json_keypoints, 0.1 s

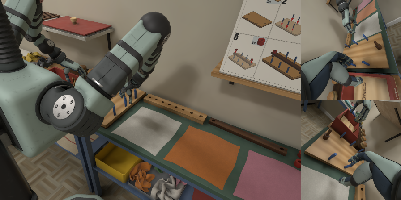R 460 -39 124, 0 1 -100, 31 95 1, 50, tips 12 8 105, 20 71 105, 5 70 105, -8 34 55. L 392 233 170, -1 0 -100, -67 74 1, 50, tips 13 -8 105, 18 -70 105, 3 -71 105, -10 -71 102. Base. Camera -156 -570 694, 69 44 -58, 55 -84 2
{"right": {"points": [460.6, -40.1, 243.8, 449.4, -72.3, 123.5, 470.9, -5.9, 124.0], "thumb": [12.4, 8.0, 104.6], "index": [19.9, 70.5, 105.2], "middle": [5.2, 70.3, 105.2], "ring": [-8.2, 33.7, 55.4]}, "left": {"points": [393.4, 233.1, 289.7, 368.9, 259.2, 169.9, 415.7, 206.9, 169.5], "thumb": [12.6, -7.8, 104.7], "index": [17.6, -70.5, 105.3], "middle": [3.5, -70.7, 105.3], "ring": [-10.4, -71.3, 102.1]}, "base": [0.0, 0.0, 0.000]}

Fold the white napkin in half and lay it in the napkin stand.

{"right": {"points": [481.5, -67.7, 238.1, 473.1, -101.0, 117.8, 490.7, -32.8, 118.4], "index": [19.9, 70.7, 105.2], "middle": [5.2, 70.4, 105.2], "ring": [-8.2, 34.0, 55.0]}, "left": {"points": [389.6, 199.4, 285.1, 368.8, 226.8, 164.9, 409.4, 169.5, 165.3], "thumb": [12.3, -7.8, 104.6], "index": [17.6, -70.3, 105.3], "middle": [3.5, -70.5, 105.3], "ring": [-10.4, -71.5, 102.1]}}
